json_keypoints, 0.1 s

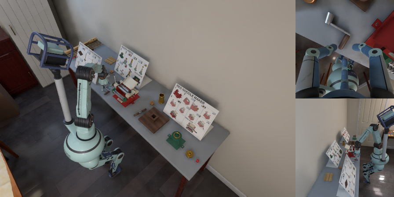R 323 264 75, 0 -1 -100, 4 -100 1, 46, tips 0 -31 147, 27 15 147, -27 15 147. Base. Camera -227 -955 1396, 44 48 -76, 73 -69 -2
{"arm": {"points": [323.4, 264.2, 194.7, 322.0, 296.4, 74.5, 324.9, 230.7, 74.9], "thumb": [0.0, -30.9, 146.7], "index": [27.0, 15.3, 146.5], "middle": [-26.8, 15.1, 146.6]}, "base": [0.0, 0.0, 0.000]}

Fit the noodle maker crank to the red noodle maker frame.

{"arm": {"points": [323.0, 263.8, 183.1, 321.6, 296.3, 63.0, 324.5, 230.0, 63.3], "thumb": [0.0, -30.6, 146.9], "index": [27.3, 15.4, 146.6], "middle": [-27.2, 15.3, 146.7]}, "base": [0.0, -0.2, 0.000]}
